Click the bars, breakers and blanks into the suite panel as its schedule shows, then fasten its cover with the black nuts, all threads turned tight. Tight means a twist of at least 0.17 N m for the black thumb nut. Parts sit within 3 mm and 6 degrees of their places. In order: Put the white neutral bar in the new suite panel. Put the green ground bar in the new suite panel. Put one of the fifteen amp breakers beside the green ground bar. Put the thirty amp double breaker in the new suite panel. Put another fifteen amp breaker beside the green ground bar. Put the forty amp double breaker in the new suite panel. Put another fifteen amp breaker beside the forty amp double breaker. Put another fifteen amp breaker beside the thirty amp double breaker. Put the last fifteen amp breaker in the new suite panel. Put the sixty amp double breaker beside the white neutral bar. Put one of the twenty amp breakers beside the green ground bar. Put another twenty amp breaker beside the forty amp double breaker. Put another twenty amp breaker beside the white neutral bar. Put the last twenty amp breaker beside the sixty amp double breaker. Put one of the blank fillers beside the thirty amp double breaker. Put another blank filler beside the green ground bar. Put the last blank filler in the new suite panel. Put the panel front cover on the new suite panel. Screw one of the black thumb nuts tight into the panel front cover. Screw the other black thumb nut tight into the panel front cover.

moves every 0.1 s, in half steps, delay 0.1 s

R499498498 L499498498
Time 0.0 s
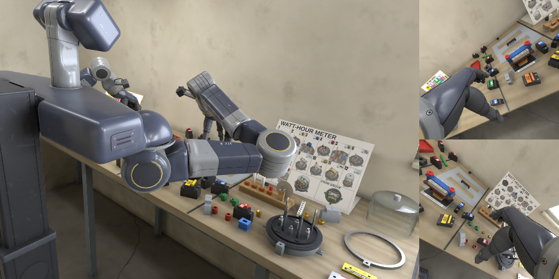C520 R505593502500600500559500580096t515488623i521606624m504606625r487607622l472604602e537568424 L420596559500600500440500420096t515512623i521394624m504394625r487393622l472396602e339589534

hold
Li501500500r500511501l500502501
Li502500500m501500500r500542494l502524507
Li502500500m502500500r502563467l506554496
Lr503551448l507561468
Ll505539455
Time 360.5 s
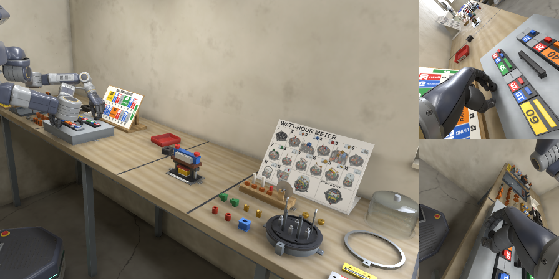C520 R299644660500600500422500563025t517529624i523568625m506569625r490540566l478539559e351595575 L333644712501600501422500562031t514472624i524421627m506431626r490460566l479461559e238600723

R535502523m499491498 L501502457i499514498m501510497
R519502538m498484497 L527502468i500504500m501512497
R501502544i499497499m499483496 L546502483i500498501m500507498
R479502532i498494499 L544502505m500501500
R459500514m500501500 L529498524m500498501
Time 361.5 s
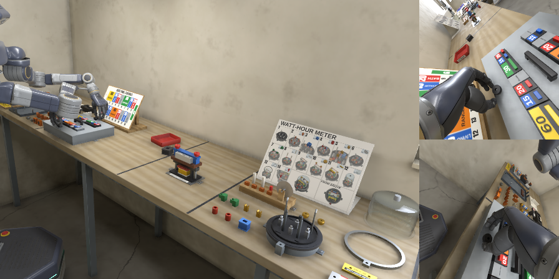C520 R296645664500600499422501563032t512520625i524567625m506567625r490540566l479539559e350594580 L337645713499600501422499562024t513472624i523432626m507433625r490460566l479461559e242598725

R540498481t501502499 L462500472i501509498
R540500504t498498500e503494495 L481502460i500516497
R535502523m499490497e498492514 L497502456i499515497m501509498
R519502538m498484496 L505502472t501501500i499504499m501512497
R504502542m499483496 Li500498500m500508497
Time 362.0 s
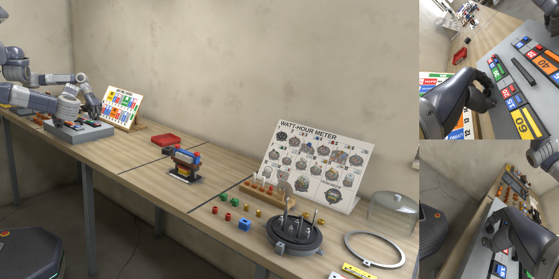C520 R302644662499600500422500562032t516527624i525570625m507579628r490540566l479539559e351595576 L331644706500600501422500562026t514473624i524435624m506429627r490460566l479461559e236600723

R501502527i498494500m499489497 Li500496501m500501499
R498500508i498496500m500500501 Lm500498500
Ri499499500m500504501 L497496495m500497501
Rm500505502
hold
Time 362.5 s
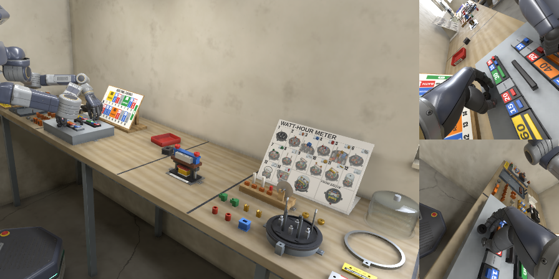C520 R303645668500600499423500563024t515527624i523567625m506564625r490540566l479539559e350594581 L332645705500600501422499562026t515474624i524433625m507433625r490460566l479461559e237600723

hold
R478500505 L520500493e523492508
R459500506 L539500491
R459500490 L538500505
R466498471 L529498524
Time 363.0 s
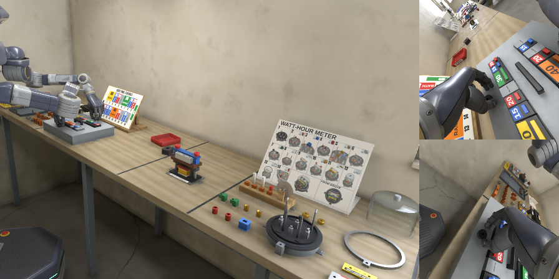C520 R299645669500600500423501563030t512522625i523567625m506567626r490540566l478539559e349594583 L336645704499600500422499562029t517477625i524433625m507432625r490460566l479461559e241599725

R482500458t508509499 L511498538t492492499
R503500455t510514499e514502462 L491498543t489489499
R529500466t506510499e514498462 L470498529t491488498
R542498482t500501500e509500471 L457498514t498497500
R538498504m500498499e501500494 L457498491t501501500
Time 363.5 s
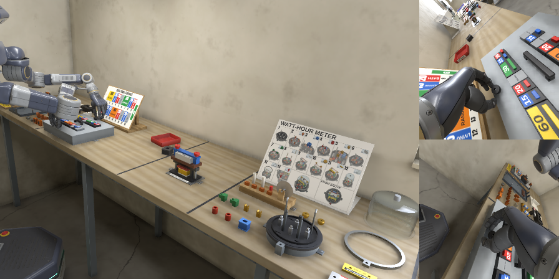C520 R299645660500600500422500563025t517529624i523567625m506569626r490540566l479539559e351594575 L337645713500600501422500562026t514472624i524431626m507432625r490460566l479461559e242599725

R535500523t498497500m499491497 L462500472i500510499
R518502535m499485496 L481502460i500516498m500503499
R501502544m499483495 L501504457i499515498m501511498e511496505
R479502534i498492498m500489496 L527504468i500503499m501513497
R459500514i499495499m500499500 L542500482i500498500
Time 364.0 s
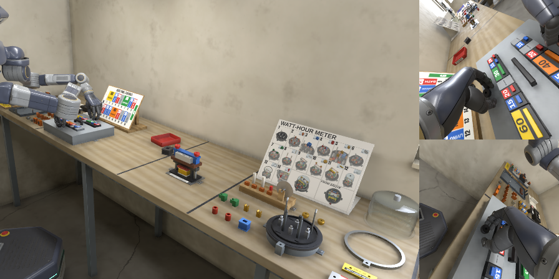C520 R303645666500600499422500563027t515526624i524570626m506566624r490540566l478539559e350594580 L332645706500600501422500562025t515473624i524436625m506429626r490460566l479461559e237600723

R459498490i500499500m500504502 L538498504i500496501m500501500
R464498470t502505500i500501501e504496491 L529496522m500497501
R482500458t507510499m500503501e511498474 L511498538t493492499
R503500455t509515499e514502462 L492498541t490487499
R529500466t505511499 L468498529t494488498
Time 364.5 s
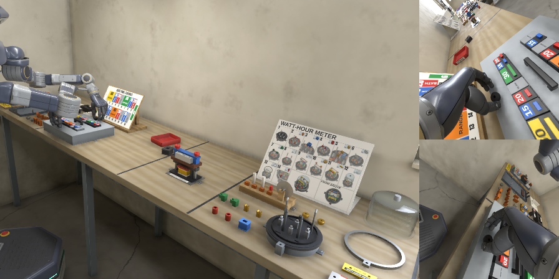C520 R296645664500600500422501563032t513520625i523567626m506567625r490540566l479539559e350594580 L339645709499600501422499562032t518480625i524433626m507433625r490460566l479461559e245599725

R540498481t500501500 L455498513t499498500
R538500504 L455498489t502502500
R535502523t498497500m499491498 L462500472i500511498e471498493
R517502537m498484497 L481502460i499516497
R501502544m498483496 L501504455i498515497m501510498
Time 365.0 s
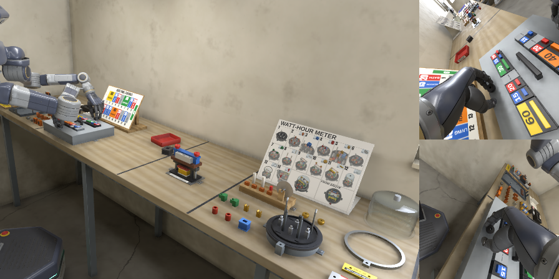C520 R302645662499600500422499562033t516528624i525571626m508579627r490540566l479539559e351595575 L332644710501600501421501562034t515473624i525424627m505423627r490460566l479461559e236600723

R478502531i498491498m499488496e488490538 L527502468i499503499m501513497
R459500514m499500500 L542500482i500498501m500507498
R459498492i500499500m500504502 L538498504i501496501m500501500
R464498472i500501500m501505502 L529498522m500498501
R482500458t507509500m501503501 L509498537t492491499e511492505
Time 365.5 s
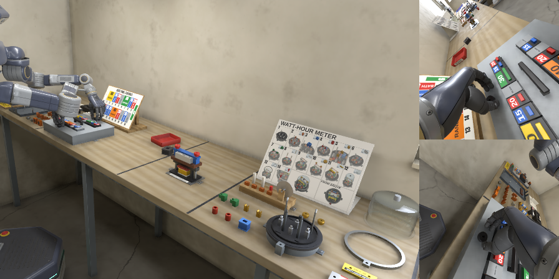C520 R298645668501600500423501563032t509519624i523566625m506564625r490540566l479539559e349593583 L338645705499600500422499562031t522481625i524434625m506435624r490460566l479461559e243600725

R501500455t510514500i500501500 L490498541t489487498m500498500
R527500466t506511499 L470498529t493488498
R540498479t501502500e509498471 L457498514t500498500
R540498504t499498500 L457498491t502502501i499502500
R535500525t498497500m498492498 L462500472i499510499
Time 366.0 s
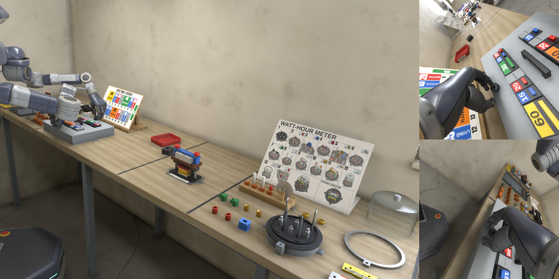C520 R300645659499600500422500563027t517529624i523567625m508575627r490540566l479539559e352595574 L335645713501600501422500562027t512471624i524424626m506432625r490460566l479461559e240599724

R517502537m497484496 L479502460i499516498m500502500
R500502541m498483495 L498504450i499518497m501507499
R476500531i498491499 L522502460i499509498m502512498
R459498514i499494499m500501500 L540498479i500499500m501507498e546492514
R461500492i500499500m501504502e498492510 L540498504i500495501m501501499e542490513
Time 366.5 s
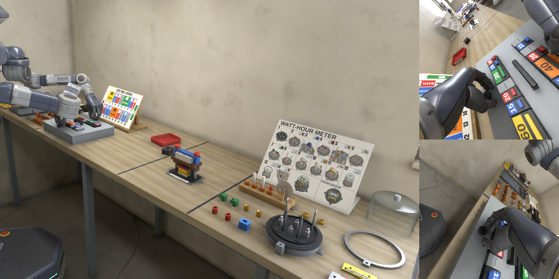C520 R301645668500600499422500563024t515526624i524568625m506563623r490540566l479539559e349594582 L334645705500600501422499562023t515474625i523438624m506433626r490460566l479461559e239601723

R466500473 L529498524t498497499m500498500
R482500458t507510499 L511498540t492492499
R501500455t510514499i500501500 L491498545t487490498
R529500468 L473498534t487488497
R542500482t500501500 L457500516t497497499
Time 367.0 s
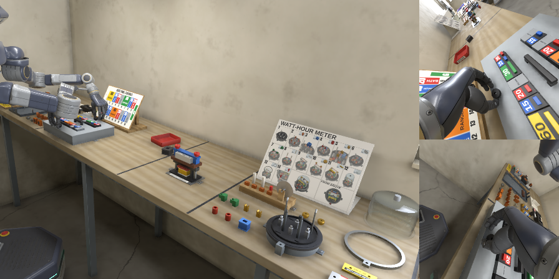C520 R296645662500600500422500563026t515526624i524567625m507567625r490540566l479539559e351594577 L338645711500600501422499562027t516475625i523433625m506433625r490460566l479461559e244599725

R539498502t498498501 L457498491t501501501e463498493
R535500523m498492498e498492514 L462500470i501510499
R517502537m497485496 L480502456t502502501i501517498
R500502541m497483496 L498502444t501501500i500520497
R474500529i497491499m499492498 L515502442i499520497
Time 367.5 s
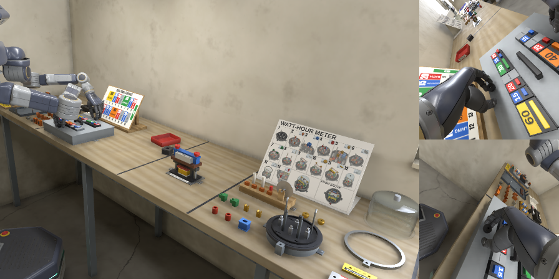C520 R303645665499600499422500563031t515527625i526575626m506571626r490540566l479539559e351594578 L333645711502600502420500560031t515473625i524421627m503433625r490460566l479461559e236600723

R454496509m500500501 L525500451i499515497m504498501
R456496487i500499500m501504502 L532494496i500499500
R466498473m501504501 L531498522i500493501m501500500
R483500461t510509499i501501500e511496474 L513500538t496490499m499500500e516492504
R501500455t513513499 L493498546t490487498i500496501m499500500
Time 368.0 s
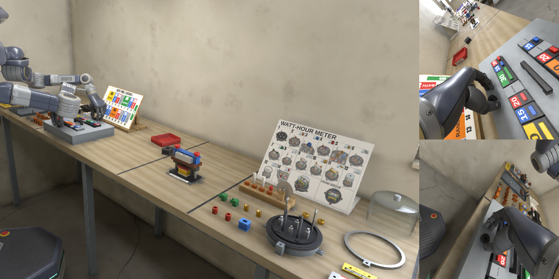C520 R297645666501600500423501563035t505516625i523566625m506567625r490540566l479539559e349594581 L338645706499600500422499562033t524483625i523437624m507433625r490460566l479461559e244600725

R527500466t509512498 L471498534t490486498
R542500482t501502500 L457498514t498497499
R540498504t498498500 L457498491t501502500
R535500525m498492498 L462500472i500510499
R519502540t498498500m497485497 L482502458t501503501i500517498e490496499
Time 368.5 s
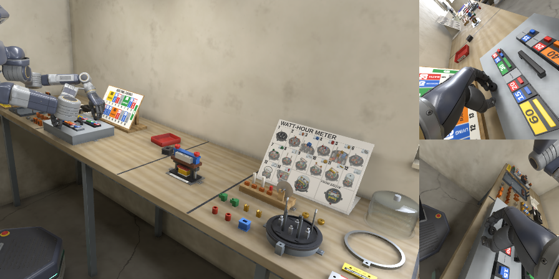C520 R301645660499600500422499562030t517529624i524567625m509579627r490540566l479539559e352595574 L333644712501600501421500562030t514471624i523420627m506432626r490460566l479461559e238600723

R501500546m497482496e490488539 L497504446i499520497m502503499
R481498534i497494499m499487496 L516502446i499518496
R456496511i498496499m500499500 L532498465i500509498m503504499
R457498489i499499500m500504502 L537496501i500497501
R466498473 L531498524t499496499i500493502m501500500
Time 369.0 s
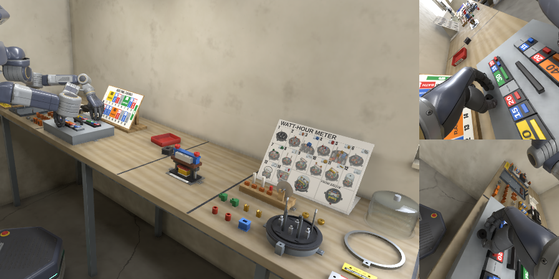C520 R299645669501600499422501563027t512522625i524567625m506562623r490540566l479539559e349593583 L336645704499600501422499562026t516478625i523440623m506433625r490460566l479461559e241600724

R484500459t509510500 L511500538t495490498
R499500456t513513500 L494498540t490487498m500499500
R517500484t508511499e506498483 L479498511t492488497
R524500512t501502500 L473500483t498498499
R514500516t498498500 L482502481t501502500
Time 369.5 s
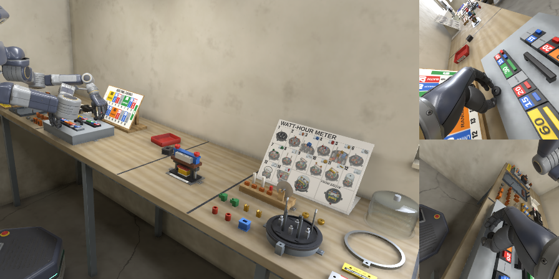C520 R298645662500600500423500563023t517529624i523567625m506567626r490540566l479539559e351594577 L337645711500600501422499562023t514471624i523433625m507433625r490460566l479461559e242600724

R503502505m501500499 Lt502503501
L499500496
hold
hold
hold
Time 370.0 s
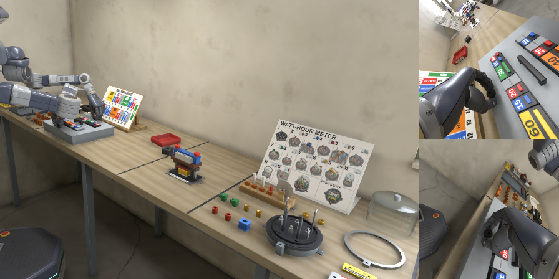C520 R300646664500600499422500563026t515527624i523567625m507567625r490540566l479539559e351594578 L335646708500600501422499562025t515473624i523433625m507432625r490460566l479461559e240601724

Rt500504500i501496500m500496500 Lt500497500i500504500m500504500
Rt500505500i501495500 Lt500496500i500505500m500505500
Ri500495500m500496500 Lt500496500i500505500m500505500
Rt499499500i500494500m499501500 Lt500496500i501500500m499500500
Ri500496500 Lt500495499i500503499m499503499
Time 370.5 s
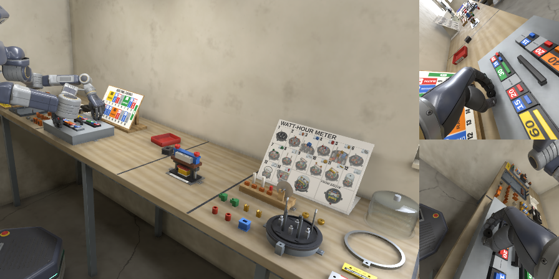C520 R300645664500600500423500563020t516529625i524562626m507566626r490540566l479539559e351594578 L335645708500600501422499562020t515471624i524436626m507436626r490460566l479461559e240601724

Rt501512497i499495498m499494498r500500499 Lt502483494i499509497m499509496r500500497l500499498
R500500498t502522493i498491496m500489496r500500497l501500497 Lt503473490i497515495m500514494l500500497
Rt501515496i498494497m500492498 Lt503472488i497516494m500515493r500500497
R500498498500504500500t501516495i498492497m500492497r500500497 L499498498500504500500i497517494r500500497l501499498
R499498498500524500500t501519493i498490496m500490496r500500497l501500498 L499498498500524500500r500500497l501499498e521492507
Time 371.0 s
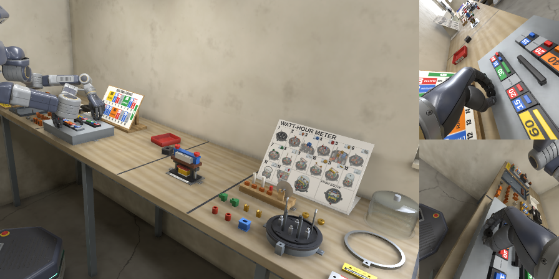C520 R300646664500600499423500563017t516531624i524561625m506565625r491540563l479539557e351594578 L335646709500600501422499563016t516468624i524437625m506437625r490460563l479461557e240601724

R499498498500544498500t501521493i498489496l501500498 L499496498500544500500l501499498
R500498498500556498500t501520493m499489496r500500497l500500498 L499498498500556502500m499514494r500500497l500500498
R502498499502560500500t503521492m499488495r500500497l500500498e509474490 L497498497500560502500
R502498500502560500500t505524491i498489496m499486494l500500498 L497498497500560500500t497473489r500499497l500500498
R504498501500560498500t507526489i498489496m499484493r499501498l500501498 L499498498500560500500e558480507
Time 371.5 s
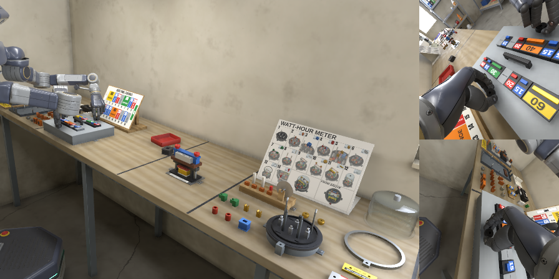C520 R299646664499600499457500590015t512533623i524559624m506566625r491540559l479539554e353590575 L335646709500600500457499590014t521467623i523437625m505438625r490460559l479460553e250599726

R504498499499558498500t508527489i498489496m499482492 L499498498500556500500t493474489l500499498
R506498500500554498500r499501499 L497498497501552502500r500499499
R506498500500548498500t509527489r500501499l500501499 L497498497501546502500t491474489m501511495
R509498498500542498500 L497498497502540500500t490474489r499499499l500499499
R509498498499536498500t511527488m498481491r500501499l500501499 L495496497500534500500t488474489r499499499
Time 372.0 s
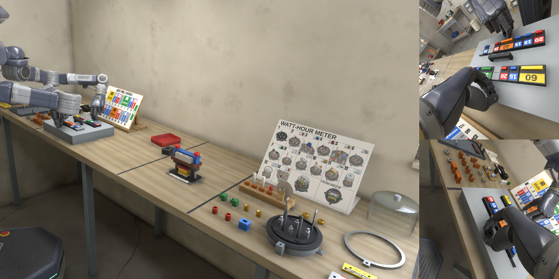C520 R299646664499600500503500600014t510533623i524557624m508567625r490541557l479541552e352590578 L335646708500600500503500600013t523467623i523438625m505439624r490458557l478459551e264595727

R509498498499528498500 L498498500500526500500e527484501
R511498499499522498500t513527489i498492497m497479491r500501499 L502498500502520500500t488474489i499512496m500514494
R513498497499518498500t505525489i498492497m497478490r500502499e497494512 L507498498502514500500t489476489i499509497m500516493
R514498495499512498500t498518493m497477490e498494508 L507498496502508500500i499506498m499518492
R513500491t496514494i498491497m499483494
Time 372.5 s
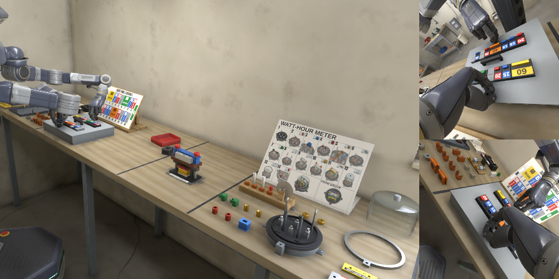C520 R298645665499600500523500597000t523547619i523554623m506565625r490543556l478541551e349592582 L334646709499600500523500597009t519464623i523445624m507436626r490457556l478458551e270593726

Ri498490496
Rt495515492m502484493
R513502489t496512494i498491496m500486494 L510496494t494484493i499504498m500514494
R518504486t498504498i499496498m499495498 L517496492499498496500t497494498i500501499m500505498
R525504484497502495500t499499500i500500499m499500500 L521496489500498494500t500501500i500499500m500499500
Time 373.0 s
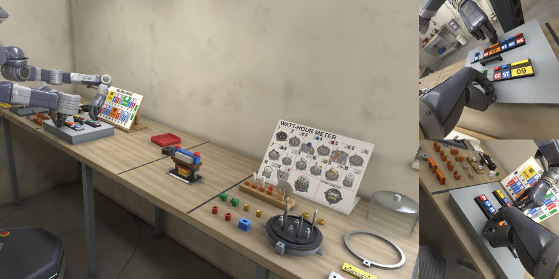C520 R298645665499600500523500597000t525548619i523556625m506564626r490543556l478541551e349592582 L334646709498600500524500597009t519464623i523444624m505436626r490457556l478458551e271592726

R524504486497496495500t498497501i500501500m499502500 L521496491501492494500t499502500i500499500m500498500
R522504487497488495500t497495501i499501499m499502499 L517496490501484496500t497503500i499498500m500497500
R521504489499470498500t496493502i499501499m499503499 L515498491500466498500t496503500i499498500m500496500
R518506492497454497500t490479505i499508499m500507499r500498504l500500503e516480471 L512498493500448498500t494507500i499493500m500496500r500500503l500502504
R517508492497440497500t487471507i499508500l500499503e517458475 L507500496499436498500t491507500i500492500m500498500r500501504l500501503
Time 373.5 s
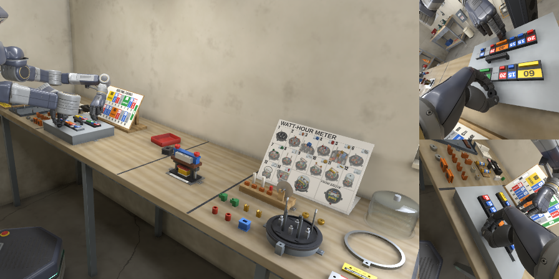C520 R300645664500600501506499600003t530549617i525564625m505569625r490543556l478541551e351591579 L336645708500600501506499600022t523472624i524437625m506431626r490457556l478458551e268594726

R514508493497432497500t481466507i498507500m501502500r500498507l501498506e513460483 L502500499499428498500t491505500i500492500m501500500r500502507l501502506
R509506496498428500500t481471503i499504500m501497500r500500504l500499503 L498500500500426500500t494503500i500497500r500501504l501500503
R500500498498426500500t495496501m501496500r500500504l500500503 L496496499500426500500t499500500r500499503l500500503e429512494
R499500498500428500500t502507500i500497500l500500502 L497496497499428498500t502499500r500500502l500500502
R495500497500438502500t505510500i500496500r500500502 L497498497499440498500r500500502
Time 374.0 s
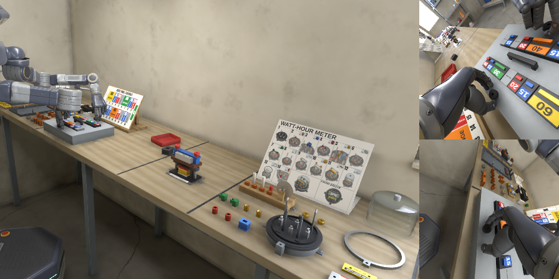C520 R302646663502600499445502584043t511515624i523575625m506571625r490541564l478540557e354585575 L337645708501600501443500582032t513478624i523430625m506430626r490458563l478460557e251599726

R495500495500452502500t503506500i500495500r500500502 L499498498498454500500i500500501
R499498496500472500500i500495500l500500501 L499498496500472500500t501499500r500501501l501500501e480498497
R499498496r500499501 Lr500501501
Ri500496499
Ri500495499m500498500 Lr500500501l500501501
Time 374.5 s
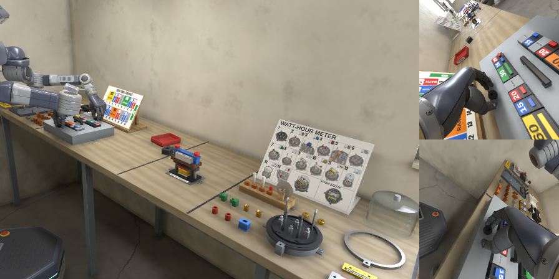C520 R302646664501600500423501564033t515524624i523572626m506571625r490540566l478540559e352590578 L337645708501600500421501562032t514477624i523430626m506430626r490460565l479460559e241600724

Rl501499501 Lt501498501
hold
R497500495500500500500t500505500i500499500m501499500 L497498497t501500500i500506499m500506499
R492498498500498502500i501500500 L492498498500502502500t500501500i500506500
R487498501501506502500t500505500i500501500 L490498499500510502500i500506500m500506500
R492498500502528500500t500505500i500501500e506484493 L494498500500530500500t500501500i500505500m500505500
R496500499500548500500t500504500e512466485 L496500499500548500500i500506500m500505500
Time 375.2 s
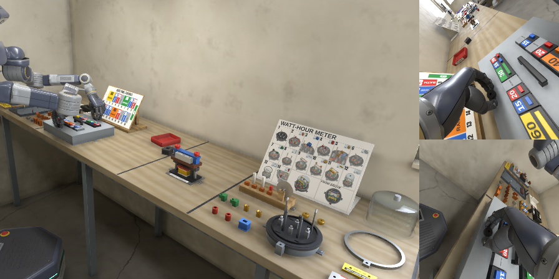C520 R300646664500600500424500565027t515528625i524571625m507570626r490540566l479539560e352591578 L336645708500600500424500565026t515477625i524435626m506436625r490460566l478461560e241600724

R500498498500558500500t500504500 L498500500500558500500i500506500m500500499
R499498498500560500500t500500499i500499500m499499500 L498498500500560500500t500492499i500503499m500503499
R496498499500560500500t501506498i500496499m499495498r500500499l500500499 L496498499500560500500t501482496i499507497m499507497r500500498l501499498e560482509
R496498499500558500500t502516495i499491498m499490497r500500497l500500498 L496498499502558500500t502473492i498512495m499512495r500500497
R496498499500554500500t503527490i498486497m500486495l501500497 L498498500502554500500t502474490i497514494m499513494l501499497
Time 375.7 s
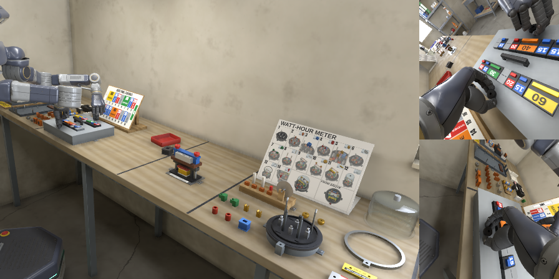C520 R300646664500600499466501594022t515532624i524570625m506568625r490540566l479539560e354581576 L336645708500600499466501594018t515472624i524439626m506439625r490460566l478461559e254598726

R496498499500550500500t504529488i498487497m500487495r500500497 L499498498500550500500r500500497
R496498499500546498500m500487495r500500497l501501497 L497498497500542500500t499475490i497516493m500512494r500500497l501500498
R498498500500538498500t506529487m499486494r500500497 L497498497500536500500t497475490l500500498e537484499
R500498500502530500500t508529487r500500497l500500498 L496498499502530500500t495475491r500500497l500500498
R500498500500524500500t510529487r500500497l500500498 L496498499502524500500t493475490l500500498
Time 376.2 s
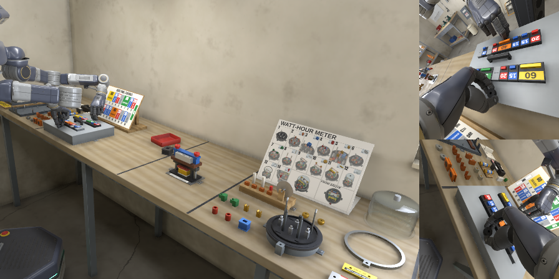C520 R300646664500600499509500600016t510535623i524565625m507566625r491540561l479540555e352584581 L336646708501600499509501600014t522470623i523439625m505442624r490460561l479460555e266594726

R502498499500520500500 L496498499502518500500
R502498499500516500500t512528487m499485494r500501498l500501498 L496498499500514500500t492475490i498515495r500499497l500499498
hold
Rt514529487r499501498l500501498 Lt492475490l500499498
hold
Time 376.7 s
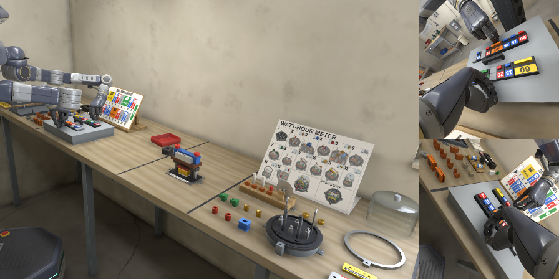C520 R299646664499600500523500597015t509535623i524564625m506567625r491541558l479540552e350586583 L336645708501600499524501597014t520470624i524439625m505442624r490459557l478459552e270593726

Lt491475490i497515494r500499499l500499499
Rt509518494i499494498m499490497r500501500 Lt494485495i498509497m500507497
R502496499t502503500i500499500m500498500r500500501 L496496499t500497499i500502499m500501499r500500501l500500501
Rt500499500i500501500m500501500l500500501 Lt501501500i500499500m500499500r500501501l500501501
Rt500498500i499503500m500503500 Lt501502500i500498500m500498500
R500488498t500497500i499504500m500504500 L497488497t500503500i500497500m500497500
R499468498t501492500i500506500m500506500r500500501l500499501 L499468498t499506500i500493500m500493500r500500501l501500501
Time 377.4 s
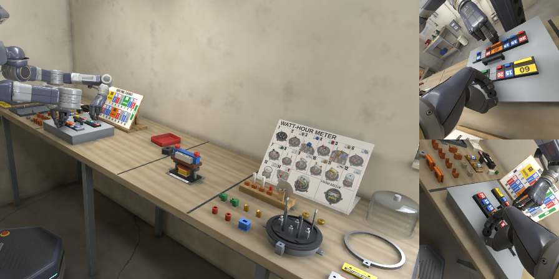C520 R300645664500600500524500597021t509532624i524567625m506569625r490541558l478541552e350586583 L335645708500600499524501597020t520472624i524436626m505439625r490459557l478459552e270593726

R505442497t504488500i500508500m500506500r500498503l501499504e508464494 L499450498t498507500i500491500m501489500r500500502l500500503
R523414491t505490500i500504500m500502499r500499506l500499503e513444483 L499438496t497504501r500499504l500500503e502464507
R545398485m501500500e518440461 L499444496t497502501i500497500m501495501r500500504l500500503e504456507
R570396475t503498500m500499500l500500502 L499466498e505462505
R573408465r500500502 L499486498t498500500m501500500r500500502l500500502
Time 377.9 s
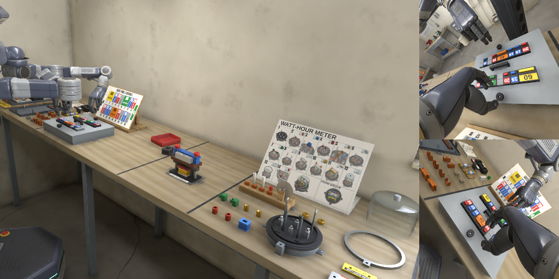C520 R307625662500600500524500597039t513520624i524574625m507574625r490540563l478539555e353575579 L335632708500600500524500597036t516479625i524428626m506427625r490459562l478459556e270586728

R547436452r500500502 Lr500500502
R505462439l501500502 L499498498
R454484429r500501501e501482471 Lr500501503l501502503
R422496426l500500502e498478493
R413500435
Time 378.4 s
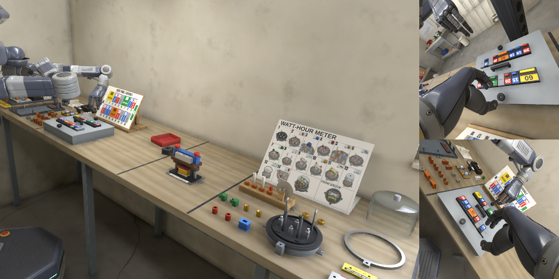C520 R310612647500600500524500597039t515520624i524574625m506573625r490540566l479539558e357568563 L336631708500600499524500597036t515479624i524428626m506428625r490460565l478460559e270583728

R426500448
R455500468
R477500484
R489500493
hold
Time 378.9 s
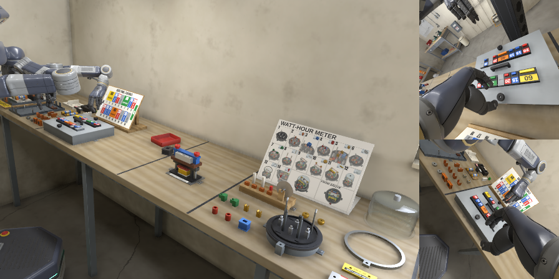C520 R297612637500600500524500597039t515520624i524574625m506573625r490540566l478539559e355564567 L335631708500600499524500597036t515479624i524428626m506428625r490460566l479461560e270583728

hold
hold
B494496500
B483488500
B471479500
B462472499
